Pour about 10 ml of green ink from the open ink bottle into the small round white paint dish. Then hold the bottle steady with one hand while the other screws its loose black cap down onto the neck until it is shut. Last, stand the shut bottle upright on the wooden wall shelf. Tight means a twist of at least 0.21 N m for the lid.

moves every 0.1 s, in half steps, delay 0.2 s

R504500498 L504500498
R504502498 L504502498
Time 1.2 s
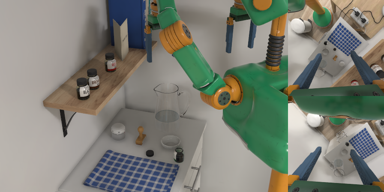C530 R577629549499600501410500457080e624590550 L511631535500600500410500457080e519596491

R504508498e498508501 L504508498e501508502
R504518498e500518500 L504516498e501518502
R504526498e498528501 L504526498e501528502
R504534498e498536501 L504534498e501536502
R504542498e500542500 L504542498e500542500
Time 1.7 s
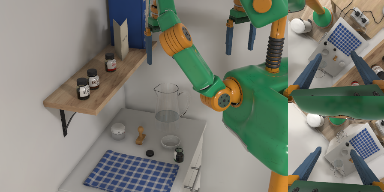C530 R577632549499600500410500457080e624592550 L511633535500600500410500457080e519597490

R504550498e503544501 L504548498e497546499
R504554498e504544505 L502552499e495546498
R504548498e502544504 L504548498e497544499
R503544501e501544502 L504544498e499544498
R504544500e500544500 L504544498e500544500
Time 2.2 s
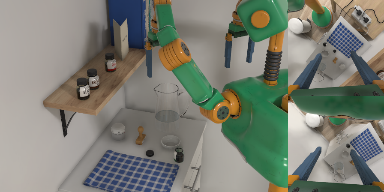C530 R577644549499600500410500457080e625602550 L511646535500600500410500457080e518608490

R504544498e500544500 L504544498e500544500
R504540498e497544499 L504540498e501542502
R504542498e498544501 L504540498e499544503
R504546498e501544502 L504544500e499544503
R502544499e500544500 L503544501e501544502
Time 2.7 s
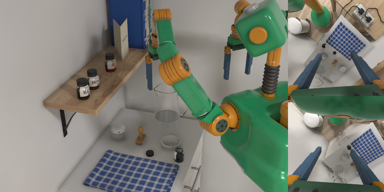C530 R577656549499600500410500457080e625616550 L511658535500600500410500457080e518622490

R502544499e500544500 L502544499e500544500
R504542498e500544500 L504542498e500544500
R504542498e500544500 L504540498e501542502
R504542498e500544500 L504542498e501544502
R504542498e498544501 L504542498e501544502
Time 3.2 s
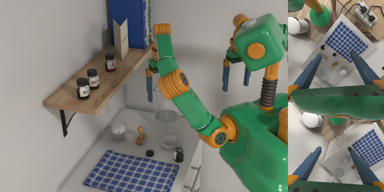C530 R577667549499600500410500457080e625625550 L511669535500600500410500457080e518631490

R504544498e498544501 L504542498e498544501
R502546499e500544500 L502544499e498544501
R502542499e500542500 L502542499e501542502
R504540498e500542500 L504540498e501542502
R504542498e500544500 L504540498e500542500
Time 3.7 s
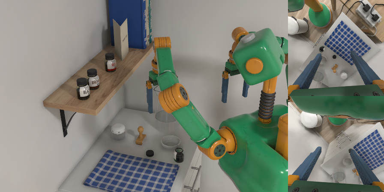C530 R577678549499600500410500457080e625636550 L511680535500600500410500457080e518642490

R504544498e501544502 L504544498e500544500
R502544499e498544501 L504544498e500544500
R502542499e498544501 L502542499e501544502
R504542498e500544500 L502540499e501544502
R504544498e500544500 L504542498e498544501
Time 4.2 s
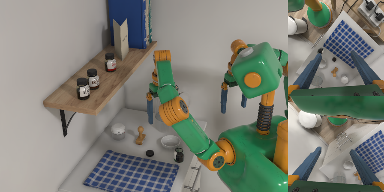C530 R577689549499600500410500457080e625647550 L512691535500600500410500457080e518653490

R504542500e500544500 L504542498e501544502
R503536501e497544497 L502536499e502542505
R502528499e494540496 L502526499e505536507
R502518499e497526497 L504518498e502524505
R504510498e498512501 L504510498
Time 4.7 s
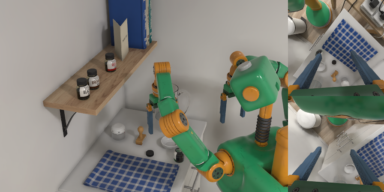C530 R577699549499600500410499457080e625659550 L511701535500600500410500457080e519665490

R504504498
hold
hold
R501508502498506501500 L493510503502502505500
R498518510498514501497 L477524508507504512500e479514487
R490536522495530504500 L450548515513510525500e466528471
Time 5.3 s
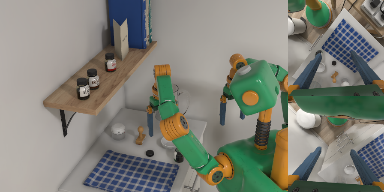C530 R577701549499600500410500457080e624662550 L512703535500600500410500457080e519668491

R482552530492544508495 L425566524519516538500e460538458
R478560534490552511500e516516537 L414570527520522546500
R474560531489556514500e517518538 L414562522517526549500
R473554527486556519500e520514531 L419546515512530552500
R471546524485556522496 L424534511505532552500
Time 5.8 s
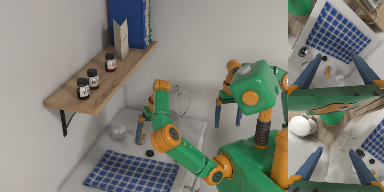C530 R573711555494600495401494485074e626664555 L497716539477596513407482467080e511675483

R471538519485554522500 L429524507498532551500
R470532517484554522500e525516526 L435518506494532551497
R471526519482552523500 L444512507491534550500
R474522520480552524497 L452508506486534548500
R476518519478552525500 L459504505483534547500
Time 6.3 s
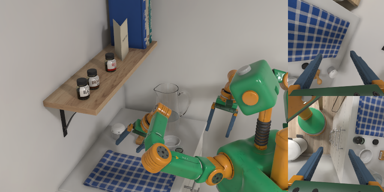C530 R565723562473596489409479536070e632668562 L477725543444578528418444492077e504687476

R479512518477550523500e530518518 L465504504481534546500
R482508519479546522500 L473504508481534541500
R485506520478542520496e526518515 L481502512481532537500e493546488
R487504521478542520500e527516512 L487498515479534537500
R489502524475546522500e529518511 L488498512476534541500
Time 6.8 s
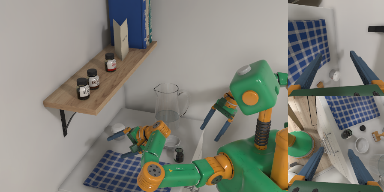C530 R559728567449585489440474575067e639672566 L467727545428557541448418523077e500703472

R492500527473548523500e530518509 L493500514476538541500
R495498528473548523497e529518507 L500504520477540538500
R498498529475544522500e528516503 L505506522477540536500
R499498529475540522500e524512500 L510506524477540536500
R501498522481532517500e517508499 L515506524477542536500
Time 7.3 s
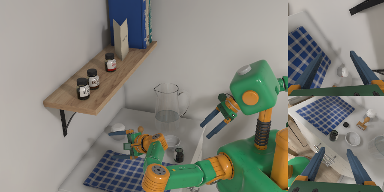C530 R555728574430571495480486597060e647677569 L464728550428541556490414550077e504698466

R503498512489520509500 L519508524478544536500
R502498505495508504500 L526510524480544535500
L534514522480544535500
L540516522481546532500
L545516522481548532497
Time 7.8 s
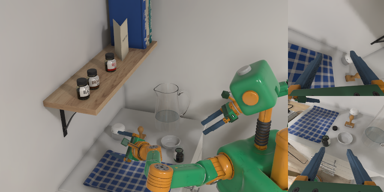C530 R555728579421561503504500600060e651679569 L468730556441532574538430560077e507695463

R504500498 L547518519483548531500
L553518516485548531500
L559518511489550529500
L565520509490552528500
L570522505492554527500
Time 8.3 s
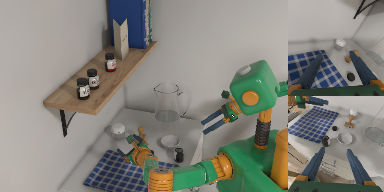C530 R555728579421561503504500600060e651679569 L479735561467531589578455544074e507697461

L571522502494554527500
L572520495496554526500
R502500499500502500500 L574518490499554522500e497540499
L578516483502556521500
L580514478504558520500
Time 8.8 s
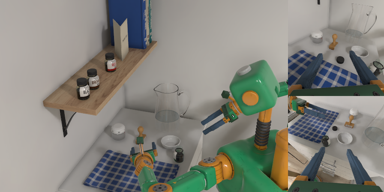C530 R555728579421561503504500600060e651679569 L497740562504532595598479503074e507710457

L578512475505556517500
L575512476506554515497
L559510481506544513497
L538506488503528507500
L519502494502514504500
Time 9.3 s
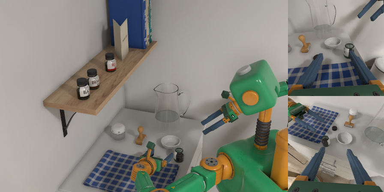C530 R555728579421561504505500600060e651678569 L516744556544531584589496455071e506715458

L507498497
L504498498
hold
hold
hold
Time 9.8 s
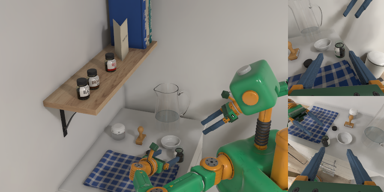C530 R555728579421561504505500600060e651678569 L521745554554531578582500443071e505715460

hold
R504500498 L504498498
R505500498
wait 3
L508506503
L515512509500500500493
L523522514
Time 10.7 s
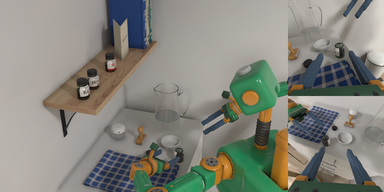C530 R555728579421561504505500600060e651678569 L521745554554531578582500443071e505715460

L530528518500500500494
L535532524
L534530529
L532524529
R502500499 L528516529499500503500
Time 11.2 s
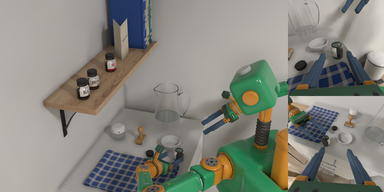C530 R555728579421562504505500600060e651678569 L527750558554530578582500443058e502716464

L525510526
L521506523
L517504519
L510502513
L505500507
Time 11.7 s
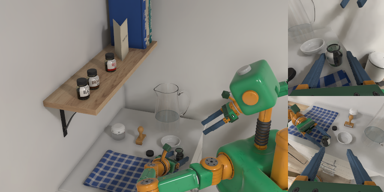C530 R555728579421562504505500600060e651678569 L534755566554531578582500443058e498716474

L503498501
hold
hold
hold
L502500499500500500460
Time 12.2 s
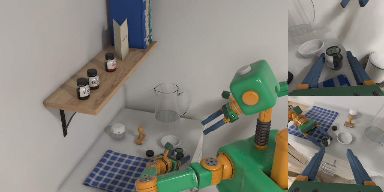C530 R555728579421561504505500600060e651678569 L535755568554531578582500443058e498716475

L502500499500500500460
L502500499500500500460
L502498499500500500460
L502498499500500500490
L502500499500500500490
L501500497500500500490
